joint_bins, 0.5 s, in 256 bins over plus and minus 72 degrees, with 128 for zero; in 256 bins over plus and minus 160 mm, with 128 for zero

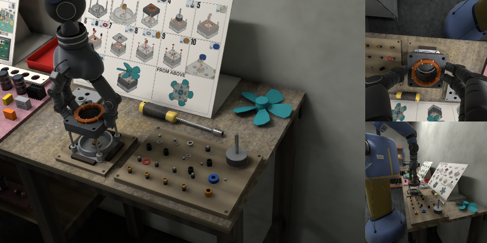R joints 118 19 -113 120 -66 17 41, 611 6 94, -1 0 -100, -85 53 1, 82, tips 0 -52 176, 15 52 178, -15 52 178. Torso joints 576. Camera 787 -917 766, 2 79 -62, 99 -9 -7

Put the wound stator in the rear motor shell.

127 128 127 128 129 126 128 112 128 128 128 128 128 128 128 128 128 128
